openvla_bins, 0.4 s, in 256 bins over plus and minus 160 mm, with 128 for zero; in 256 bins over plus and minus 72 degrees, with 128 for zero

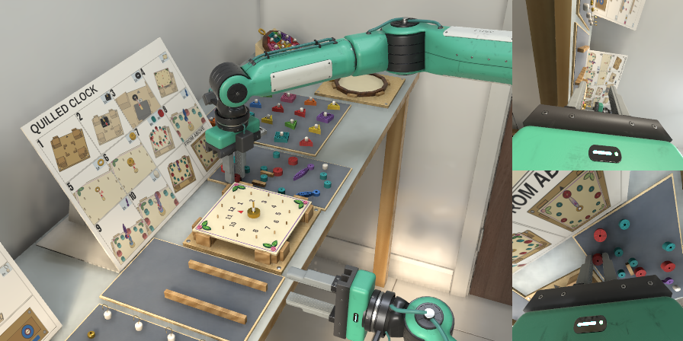R -45 8 1344, 2 84 55, 72 -39 57, 19. L 62 184 1004, -91 -21 36, -2 -83 -56, 44. Base. Camera 768, -3 -83 -55

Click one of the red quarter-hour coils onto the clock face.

127 110 116 128 128 128 0 128 128 128 128 128 128 103 128 128 128
